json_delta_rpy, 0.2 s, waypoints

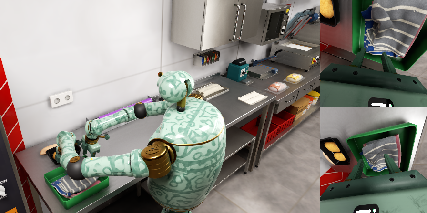R 514 43 156, 27 3 -96, -88 41 -23, 60. L 593 147 130, 24 -1 -97, -89 40 -22, 47. Base. Camera -271 948 1105, 33 -81 -48, -92 -39 3

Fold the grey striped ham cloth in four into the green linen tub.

{"right": {"position": {"x": 1.0, "y": -0.2, "z": -0.8}, "rotation": {"roll": -0.1, "pitch": 0.2, "yaw": 0.2}}, "left": {"position": {"x": 6.4, "y": -8.2, "z": -11.6}, "rotation": {"roll": 0.4, "pitch": -0.6, "yaw": -0.1}}, "base": {"forward": -0.1, "left": 0.0, "turn_left": 0.0}}
